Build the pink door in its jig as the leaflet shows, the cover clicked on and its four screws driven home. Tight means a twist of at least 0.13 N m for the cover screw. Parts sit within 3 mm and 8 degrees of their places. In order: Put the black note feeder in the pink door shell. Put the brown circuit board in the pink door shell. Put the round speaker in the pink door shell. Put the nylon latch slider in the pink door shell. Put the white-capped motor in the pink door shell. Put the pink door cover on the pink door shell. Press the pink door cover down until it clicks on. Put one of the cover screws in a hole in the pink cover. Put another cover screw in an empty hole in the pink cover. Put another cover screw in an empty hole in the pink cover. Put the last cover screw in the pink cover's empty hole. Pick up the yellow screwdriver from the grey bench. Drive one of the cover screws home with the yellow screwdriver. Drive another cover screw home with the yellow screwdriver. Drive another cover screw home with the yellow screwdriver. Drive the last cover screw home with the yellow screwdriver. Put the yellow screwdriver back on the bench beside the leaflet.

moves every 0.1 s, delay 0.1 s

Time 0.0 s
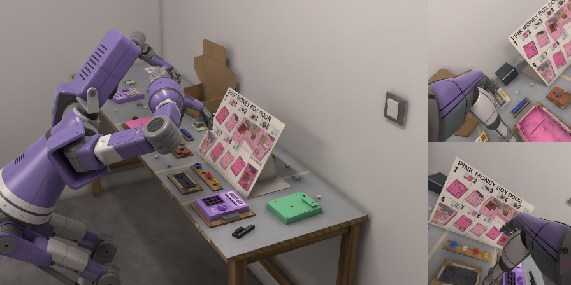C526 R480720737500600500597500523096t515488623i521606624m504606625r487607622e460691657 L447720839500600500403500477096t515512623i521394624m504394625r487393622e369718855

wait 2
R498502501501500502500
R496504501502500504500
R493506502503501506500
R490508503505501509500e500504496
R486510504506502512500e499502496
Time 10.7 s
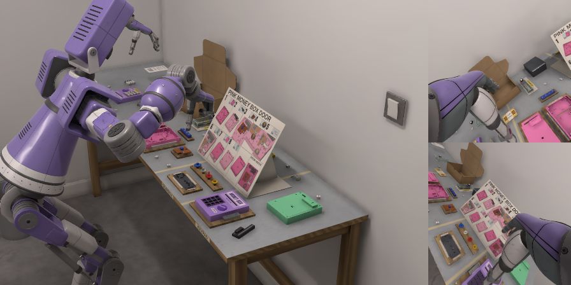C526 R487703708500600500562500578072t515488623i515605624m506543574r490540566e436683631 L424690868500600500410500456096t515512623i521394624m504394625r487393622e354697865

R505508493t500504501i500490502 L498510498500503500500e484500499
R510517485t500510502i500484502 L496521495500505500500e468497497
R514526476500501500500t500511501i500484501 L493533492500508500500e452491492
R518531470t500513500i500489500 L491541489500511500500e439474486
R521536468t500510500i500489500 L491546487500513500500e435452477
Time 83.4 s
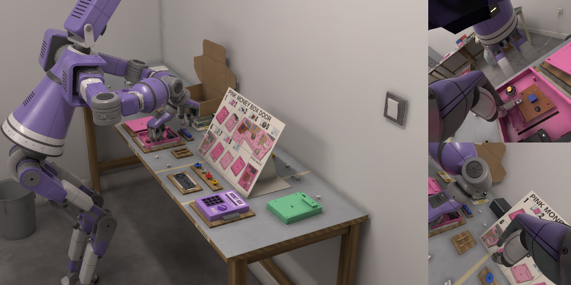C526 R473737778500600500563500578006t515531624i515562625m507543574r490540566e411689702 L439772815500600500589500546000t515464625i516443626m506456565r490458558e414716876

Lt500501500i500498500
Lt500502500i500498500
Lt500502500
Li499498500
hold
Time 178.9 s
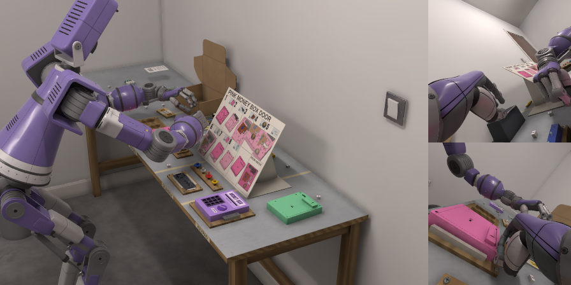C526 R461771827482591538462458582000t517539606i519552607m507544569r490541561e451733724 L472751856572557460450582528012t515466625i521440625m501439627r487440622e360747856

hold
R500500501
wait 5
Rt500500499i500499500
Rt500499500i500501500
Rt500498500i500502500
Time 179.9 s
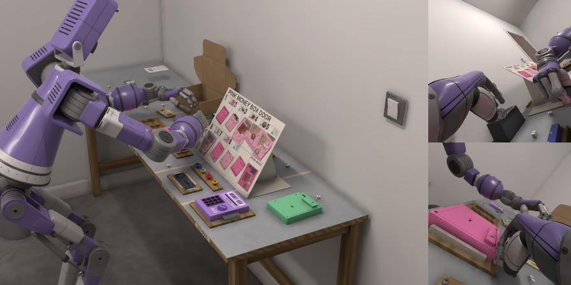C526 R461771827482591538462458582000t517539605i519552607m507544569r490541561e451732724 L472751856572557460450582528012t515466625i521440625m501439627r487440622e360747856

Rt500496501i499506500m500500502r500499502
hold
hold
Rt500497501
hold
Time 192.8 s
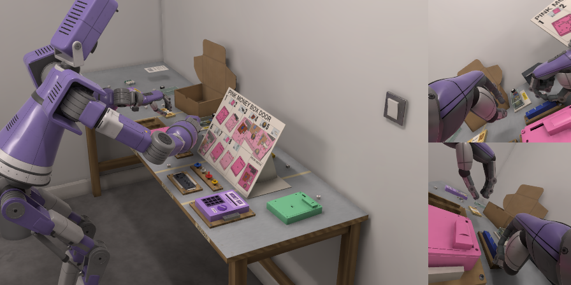C526 R472774837496586551510449586000t517539606i519553608m506543570r490541562e450734723 L447753851549582530430558458012t515466625i521440625m501439627r487440622e340749857

hold
R500501500
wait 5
R500501500
hold
hold
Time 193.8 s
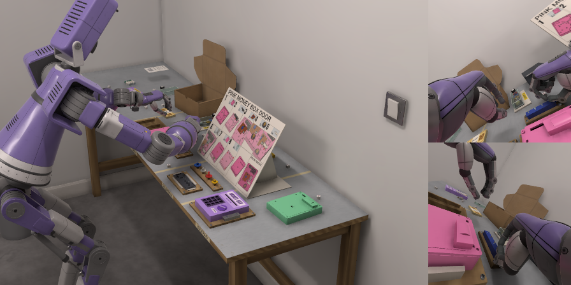C526 R472774837496586551510449586000t517539606i519553608m506543570r490541562e449735723 L447754851549582530430558458012t515466625i521440625m501439627r487440622e340749857

hold
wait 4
R500501500
hold
R500501499
hold
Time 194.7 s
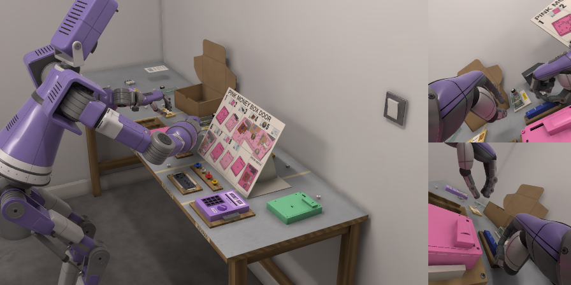C526 R472774837496586551510449586000t517539606i519553608m506543570r490541562e449735723 L447753851549582530430558458012t515466625i521440625m501439627r487440622e340749857

R500501500
hold
hold
Rt501500500i500498499
Rt500499500i500499500
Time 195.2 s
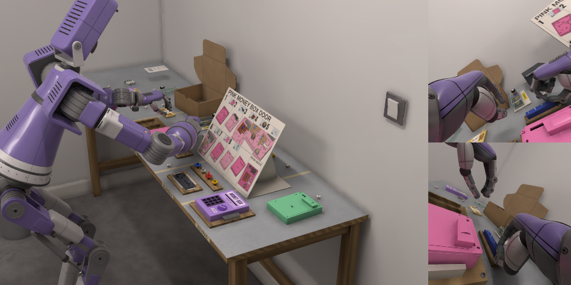C526 R472775837496586551510449586000t517540606i519554608m506543570r490541562e449735723 L447753851549582530430558458012t515466625i521440625m501439627r487440622e340749857

Ri500501500
Rt500498500i500502500
Rt500497501i500503500
Rt500496501i499503500
Rt500496501
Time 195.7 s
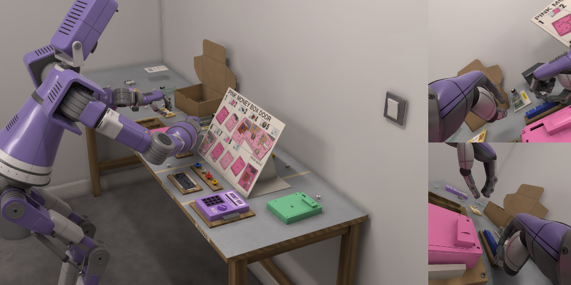C526 R472775837496586551510449586000t517539605i519556608m506543570r490541562e449735723 L447753851549582530430558458012t515466625i521440625m501439627r487440622e340749857

Rt500496501
Rt500496501i500501500
hold
Rt500496502
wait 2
R500501500t500497502
R500498500499500500500
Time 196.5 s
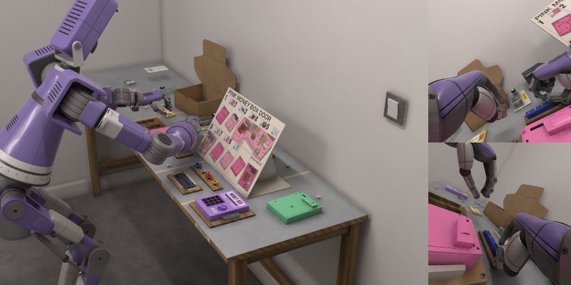C526 R472774837496586551510449586000t517535605i518558608m506543570r490541562e449735723 L447753851549582530430558458012t515466625i521440625m501439627r487440622e340749857

R500494500498501500500t500497502
R500492500495502500500e513479500
R500493500489504501500t500502500i500501500m500500502r500499502e517470504
R501493500483507501500r500499503
R502493501479509501500m500500502r500499503
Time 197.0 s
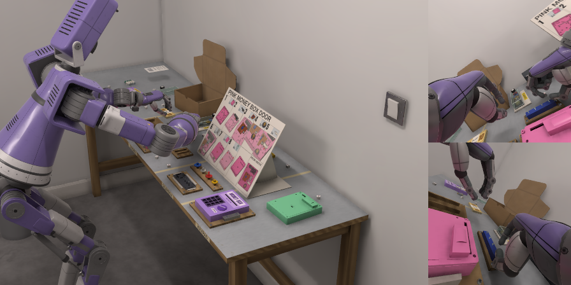C526 R472772837497591541514460591002t517534607i519558608m506543571r490541563e454727723 L447754851549582530430558458012t515466625i521440625m501439627r487440622e340749857

R504493501478510501500m500500502r500500502
R503493501478510501500m500500502
R502494500481509500500m500500502r500500501
R502496500486507500500
R501498500491504500500
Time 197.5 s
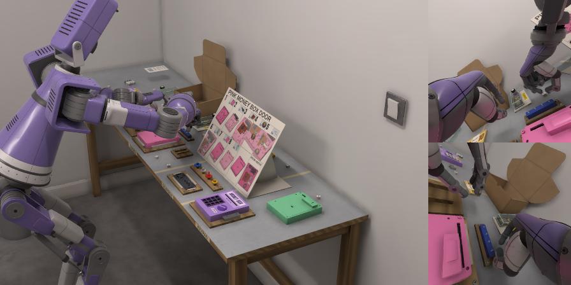C526 R474769835500600504531497595001t517535607i518559608m506543574r490540566e457714737 L447753852549582530430558458012t515466625i521440625m501439627r487440622e340749857

hold
hold
hold
R498506502
R496512503
R495515502
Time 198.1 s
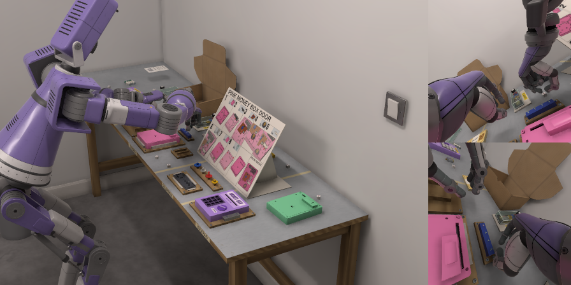C526 R473770836500600500532500595001t517535607i519559608m506543574r490540566e456715739 L447753851549582530430558458012t515466625i521440625m501439627r487440622e340749857

R496512501
R497507501
R499503501
hold
hold
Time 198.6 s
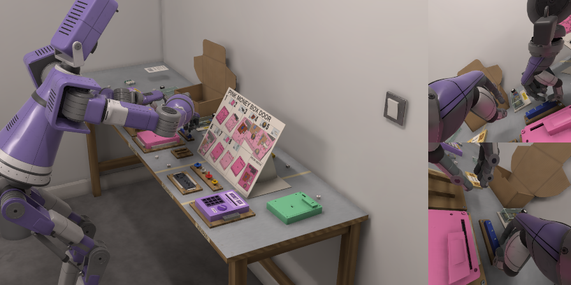C526 R472775836500600500532500595001t517535607i519559608m506543574r490540566e455717739 L447753851549582530430558458012t515466625i521440625m501439627r487440622e340749857

R500502500
R500503500
R500503500
hold
hold
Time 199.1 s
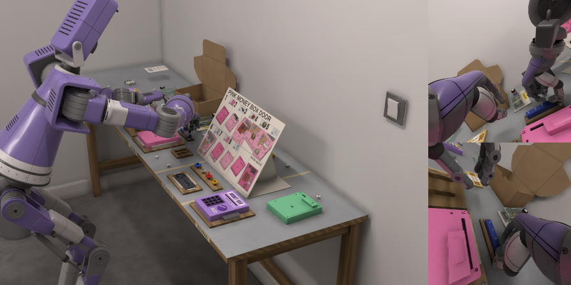C526 R472776836500600500532500595001t517535607i519559608m506543574r490540566e455717740 L447754851549582530430558458012t515466625i521440625m501439627r487440622e340749857

hold
Rt500504500i500495500
hold
Ri500495500
Ri501495500
Rt500503500
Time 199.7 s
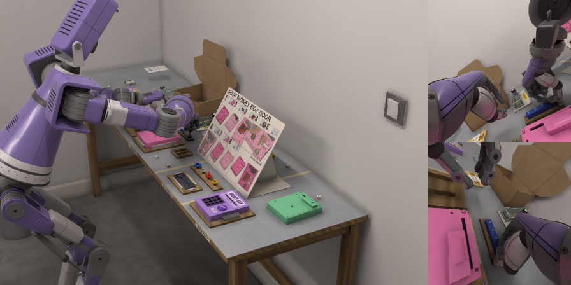C526 R472776836500600500532500595000t517539607i519554608m506543574r490540566e455717740 L447754851549582530430558458012t515466625i521440625m501439627r487440622e340749857

Rt500499499i500499499
R500500500t501501498i500499498m500501499r500500498
Rt500502498i500497498m500500497r500500497
hold
Rt500502500m500500497r500501498
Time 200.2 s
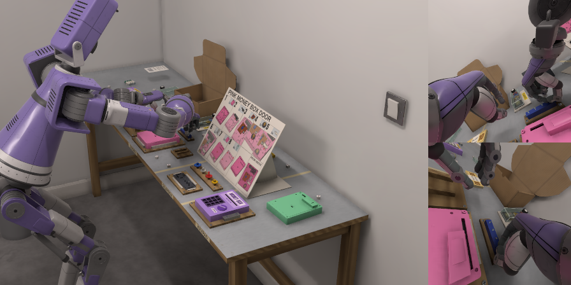C526 R472775836500600500532500595000t517539606i519552608m506543571r490540563e455717740 L447754851549582530430558458012t515466625i521440625m501439627r487440622e340749857

hold
Rr500500499
Rr500500499
hold
hold
R500497500 L504500502501505499500
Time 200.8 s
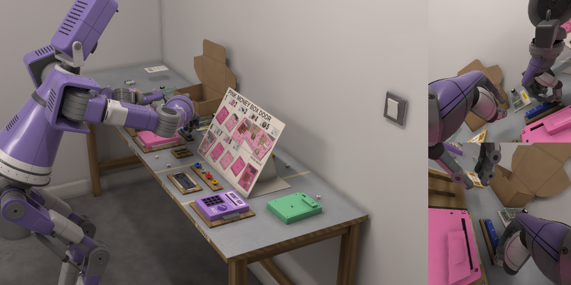C526 R472775836500600500532500595000t518539606i519552608m506544570r490541562e455717740 L447754851549582530430558458012t515466625i521440625m501439627r487440622e340749857

R500493500 L509500504501510497500
R499488499e504490498 L513499507502516494500
R496486497500499500500e504491494 L515499507502520492500
R489485490504495500500e506496481 L516499508502522492500
R482488482508491499500e507502466 L516499508502521493500
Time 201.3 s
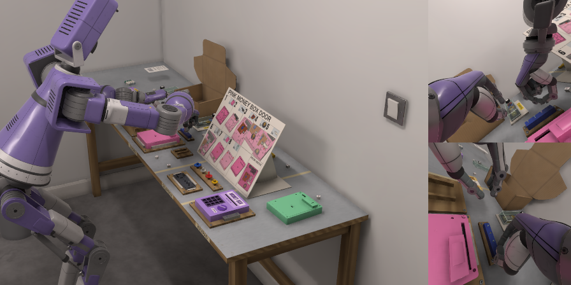C526 R471770836501600501531499595000t517539606i519552608m506544570r490541562e457714738 L454753854562576518427565477012t515466625i521440625m501439627r487440622e335743863

R479493478510489498500e505506460 L513499506502517494500
R479498480510489498500e502508464 L508499504501511496500
R484503485508491499500 L504499503500506498500
R490506490506493499500 L501500501500502499500
R495505495 L500500500
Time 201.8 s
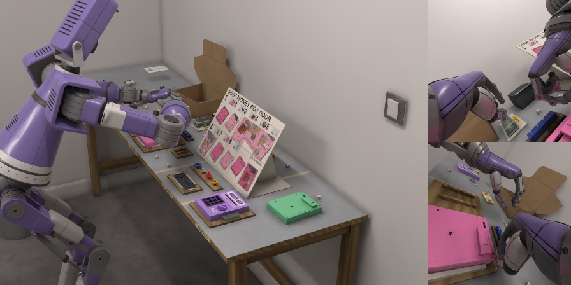C526 R461769826502598518512482598000t517539606i519552608m506544570r490541562e458718720 L459752856571571505429571495012t515466625i521440625m501439627r487440622e334736868

hold
hold
hold
R500501500498500501500 L505500500499506498500
R500502500496500501500 L510500499499512496500
R500502500 L516500500498518493500
